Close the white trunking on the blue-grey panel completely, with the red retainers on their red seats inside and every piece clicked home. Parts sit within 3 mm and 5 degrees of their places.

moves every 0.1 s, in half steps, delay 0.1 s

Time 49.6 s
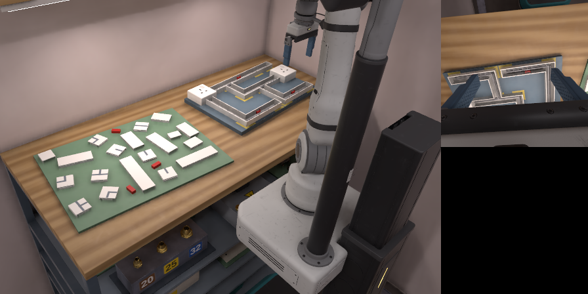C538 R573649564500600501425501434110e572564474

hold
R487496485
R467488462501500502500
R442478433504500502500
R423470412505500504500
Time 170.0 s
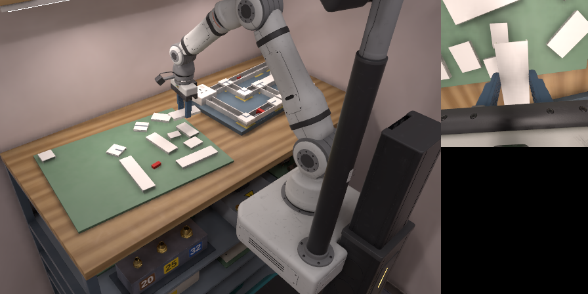C538 R478698553500600500445499584042e527584498

R622500569500494500500
R622498569502494499500
R621498567502494499500
R619500569500494500500
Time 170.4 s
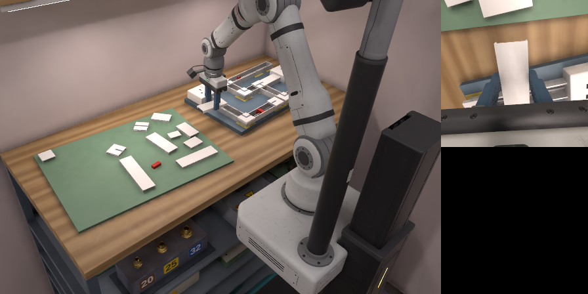C538 R503698567500600500442500581042e539582504

R621500570500494500500
R622500569501494497500
R621500567501494497500
R619500569502492499500
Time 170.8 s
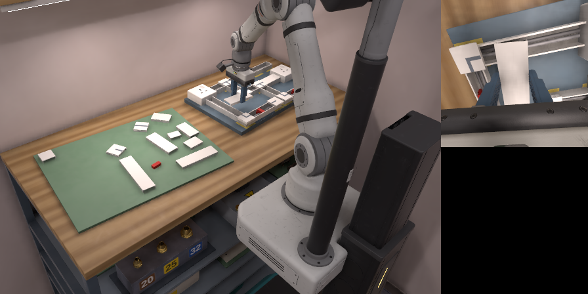C538 R528698581500600500438500579042e550583511

R622500569500494500500
R622500569500494500500
R622500569500494500500
R621500570502494499500
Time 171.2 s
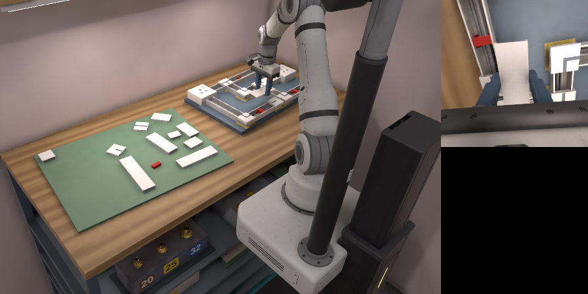C538 R553698595499600500435500576042e562586519

R619500569502494499500
R613504563502494499500
R603508558502494499500
R582512546
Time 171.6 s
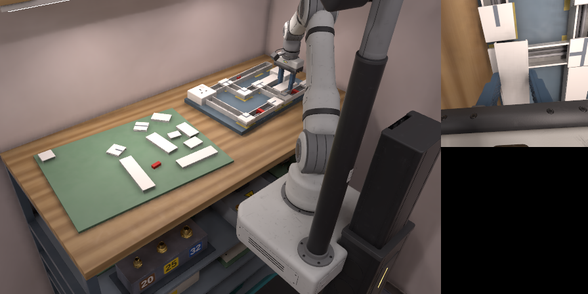C538 R577699608499600500431500573042e573593527

R560512534500496500500
R535510520
R518506512
hold
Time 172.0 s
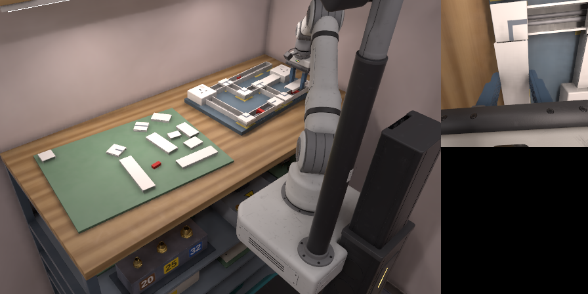C538 R588701615499600500430500571042e579600532

R500500500
hold
hold
R500508500
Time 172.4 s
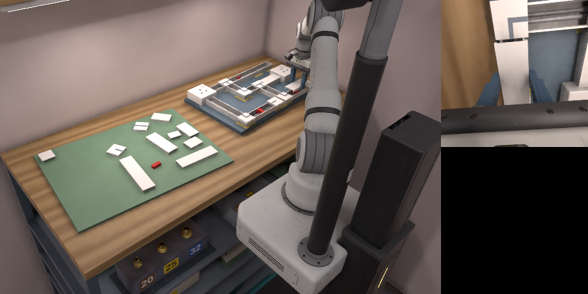C538 R588701615500600500430500571042e580601533

R500518500
R500524500
R500524500
R500524500
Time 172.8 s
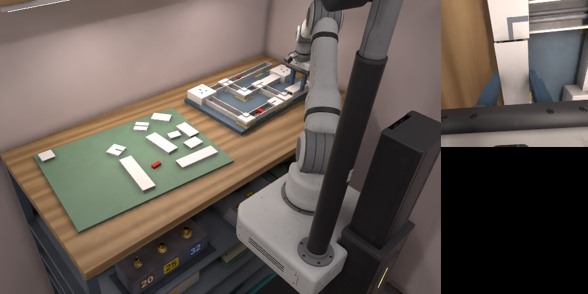C538 R588705615500600500430500571042e580602534

R500524500
R502524499
R502524499
R502526499
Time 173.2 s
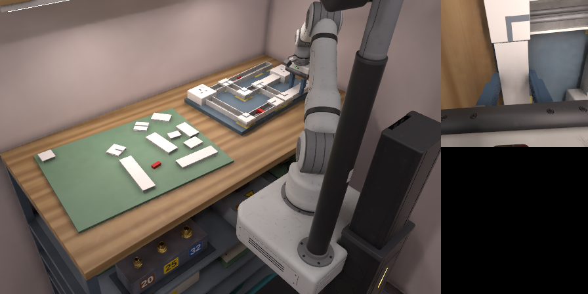C538 R588708615500600501430499571042e580604535

R501522497
R501508497
R501496497
R501492497
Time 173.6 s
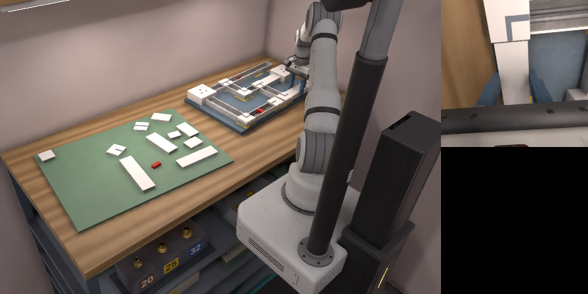C538 R588708615500600501430499571042e580604535

hold
hold
R501492497498500501512
hold
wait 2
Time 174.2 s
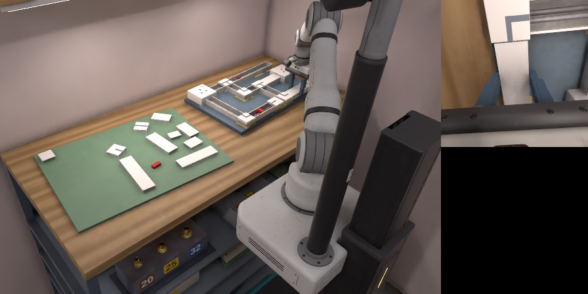C538 R588708615500600501430500571048e580603535

hold
hold
R496486498
R488458496500502500500
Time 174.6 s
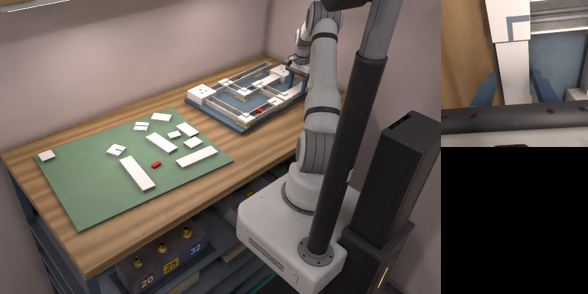C538 R588707615500600500430500571054e580603535

R457448486500508500500
R415464471499518498500
R384484458499524498500
R372494454500526500500
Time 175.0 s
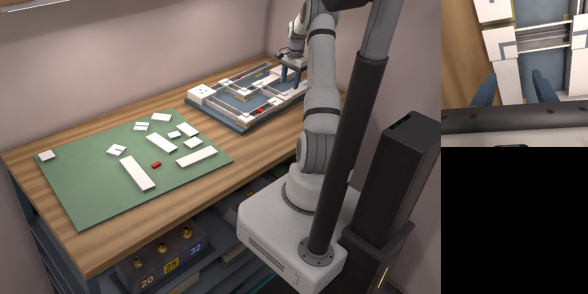C538 R577699611500600500436500577054e575598530

R374498453500526500500
R373500456500526500500
R371500457500524500500
R372500454500524500500
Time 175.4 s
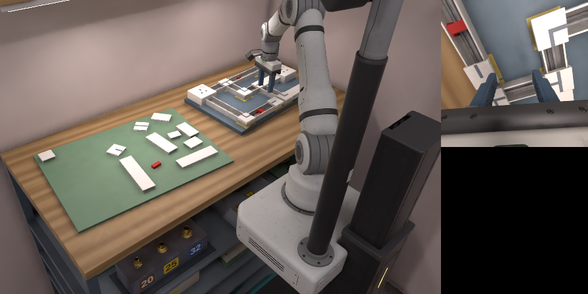C538 R550699602501600500451500587054e563592525

R374498453498526501500
R375500455498526501500
R373500456501526502500
R373500456501526502500
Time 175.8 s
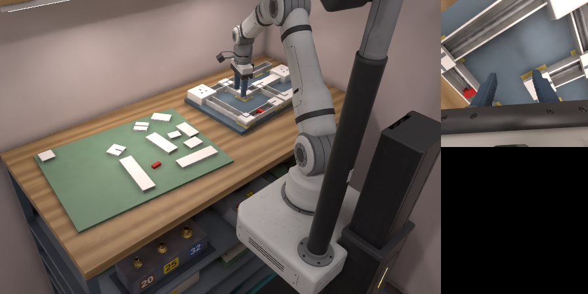C538 R525699593501600500467500595054e551590520

R373498456500526500500
R373500456498524501500
R372500454498524501500
R373500456500526500500
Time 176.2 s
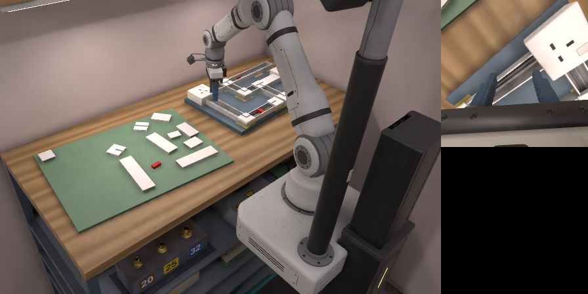C538 R498699584500600500485500599054e538591516

R373500456500526500500
R373502456501526502500
R377502455501524502500
R386506457500522500500
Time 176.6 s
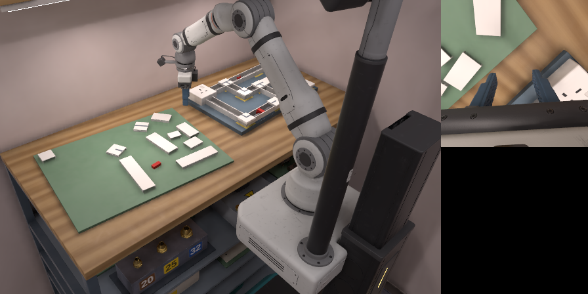C538 R472699575500600500503500600054e525595512

R401510466500520500500
R424514474499516503500
R453512484499510503500
R480506492
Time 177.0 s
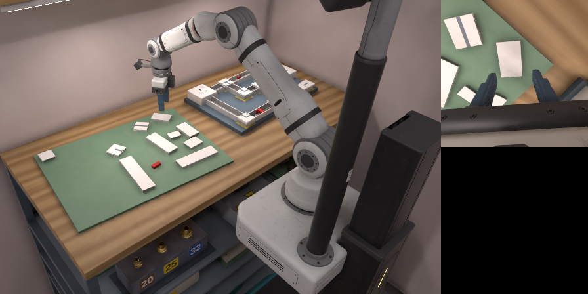C538 R454701568500600500516500599054e514602510

hold
R500498500500500500500
hold
hold
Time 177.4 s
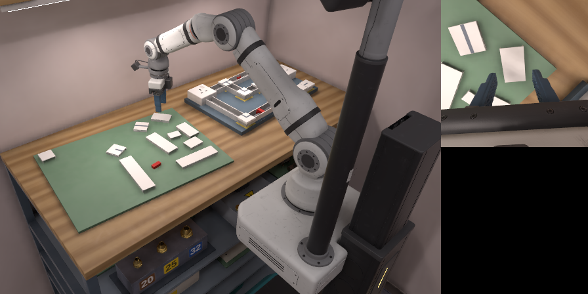C538 R452702568500600500517500598054e513604510

R499522498
R499542498
R499554498
R499548498
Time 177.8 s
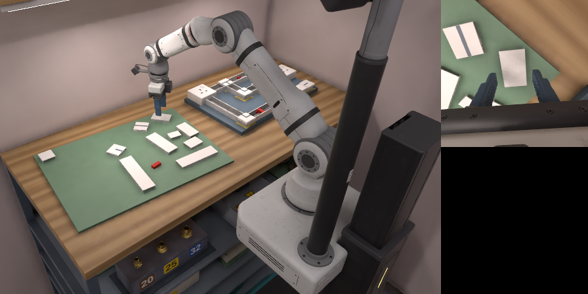C538 R452707567500600500517500599054e512605510

R499536498
R500524500
R500510500
hold
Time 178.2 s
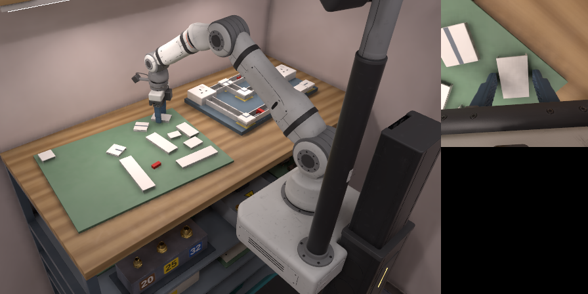C538 R452714567500600500517500599054e510609512

hold
R500500500
R500500500500498500478
hold
R502500499500500500500
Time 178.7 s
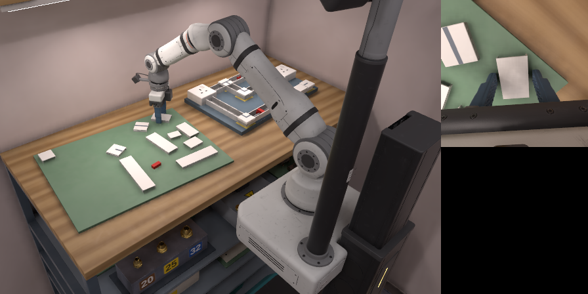C538 R452714567500600500516500599054e510609512

hold
hold
R500498500
R500494500
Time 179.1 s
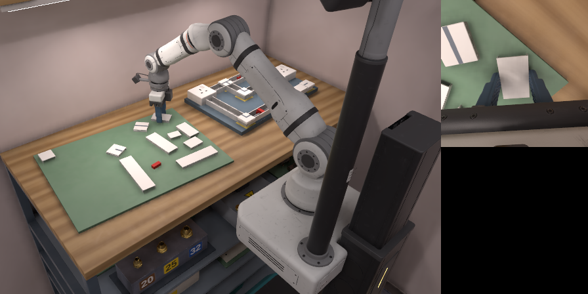C538 R452714567500600500517500599042e510609512

R501466502500496500500
R508438509500490500500
R535422534501476502500
R565432560500462500500
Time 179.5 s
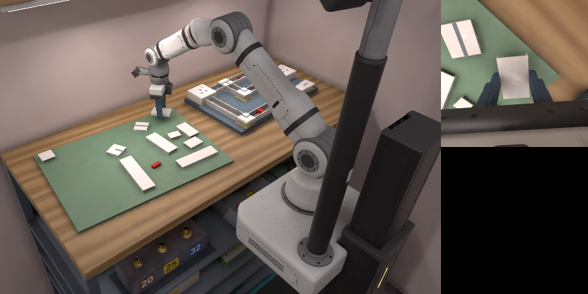C538 R453706568500600500512500599042e511606511

R588456583500454500500
R595482593500452500500
R599498595500450500500
R600500594500450500500
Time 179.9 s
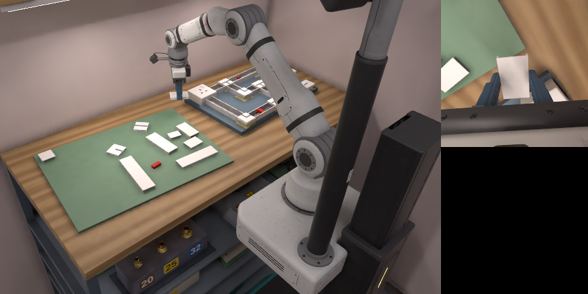C538 R471699585500600500480500598042e521602516

R600498594500450500500
R599500592500452500500
R591504588500456500500
R582506577502460499500
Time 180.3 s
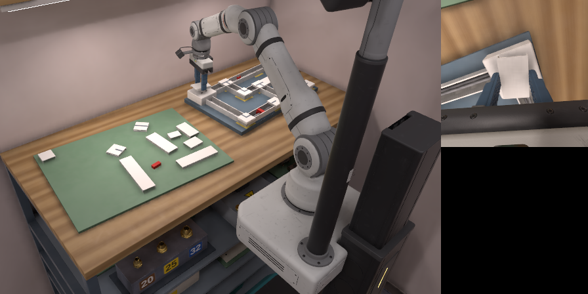C538 R491699604499600500448500585042e531607526

R565506560502468499500
R547506543502476499500
R525504526500486500500
R513504513500492500500
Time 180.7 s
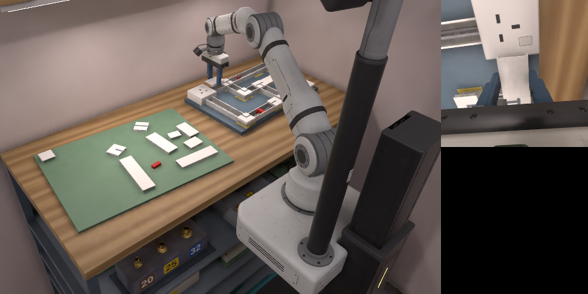C538 R503700616500600500431500572042e537613534

hold
hold
hold
R500504500
R501508502500502500500
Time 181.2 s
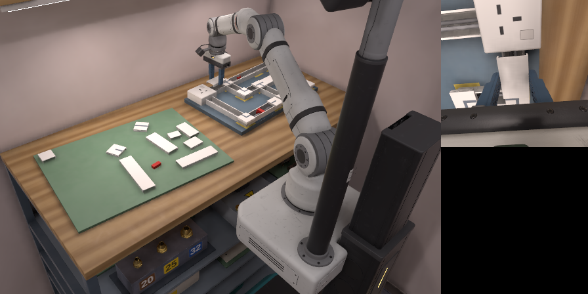C538 R504700617500600500430500571042e538614535

R501514502
R500518500
R501518497
R498516497
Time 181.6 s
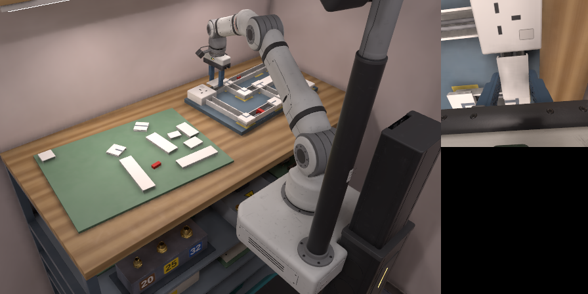C538 R504703617500600500430500572042e537615535

R499520498
R499530498
R500532500
R500528500
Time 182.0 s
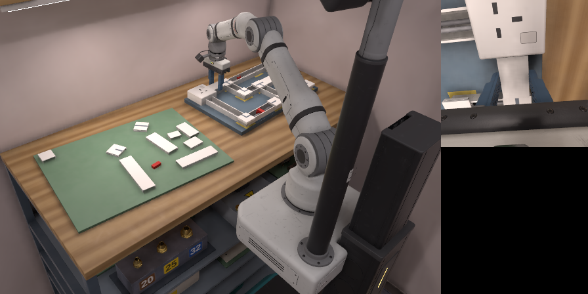C538 R504708617500600500430500572042e537617536

hold
hold
R502510499
R502496499
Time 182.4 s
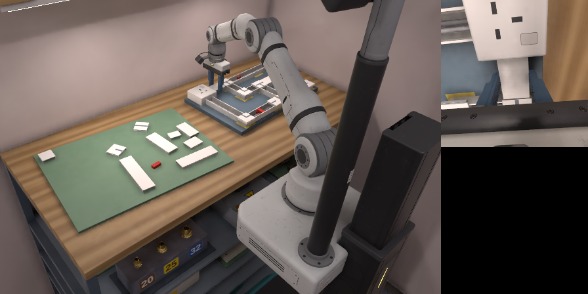C538 R504708617500600501430500572042e537617536

R502494499
hold
hold
R502494499498500501512
hold
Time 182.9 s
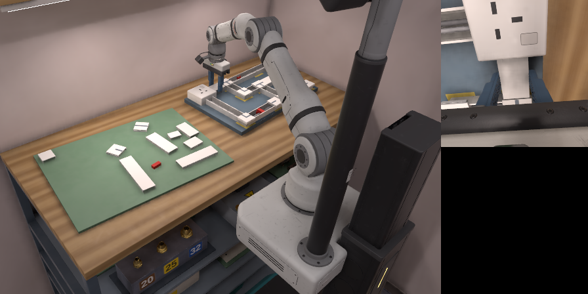C538 R504708617500600501430500572042e537617536

hold
R500498500
R498486497
R497458485
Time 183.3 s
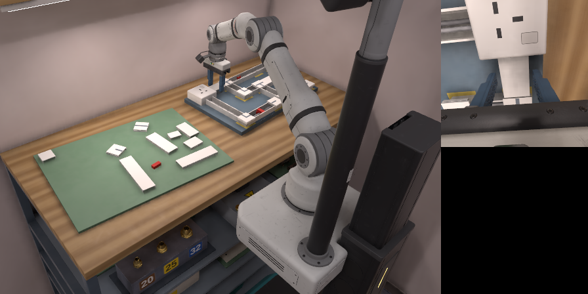C538 R504707617500600500430500571054e537616536

R489448452
R478462408
R470482375
R468494364
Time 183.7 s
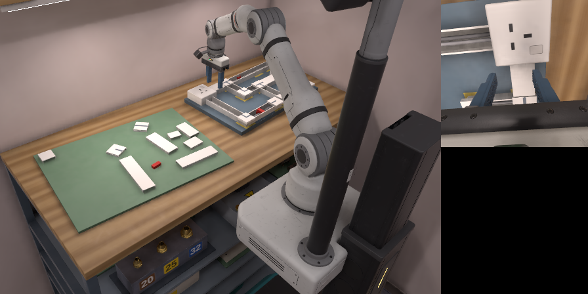C538 R502700607499600500430500571054e537606529

R469498362
R469500362499502498500
R469498362
R468498364
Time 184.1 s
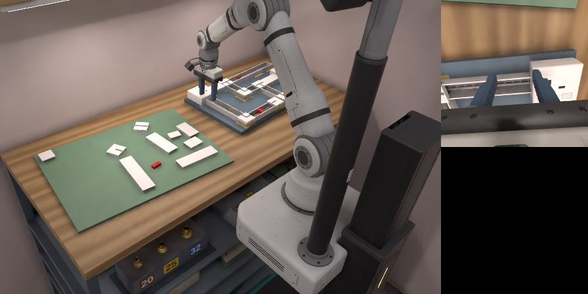C538 R495699579500600500430500572054e535590513

R468500364
R468500364
R469502366
R470504375
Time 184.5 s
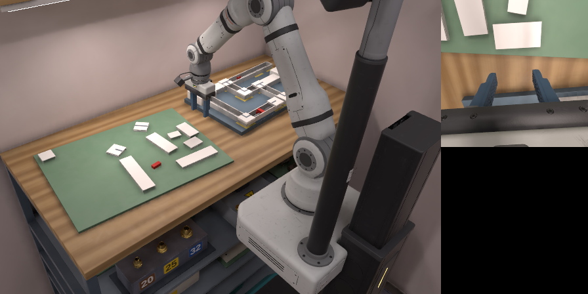C538 R488699552500600500431500572054e534580498

R474510394
R481514419
R489512449
R494506477
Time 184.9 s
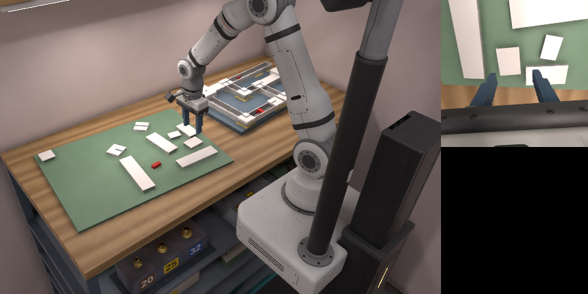C538 R483701530500600500431500572054e532576487

hold
hold
hold
R499522498
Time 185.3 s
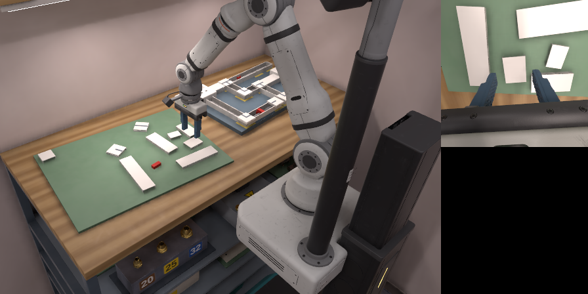C538 R482702527500600500431500572054e532576486

R498544497
R498556497
R496548498
R499536498
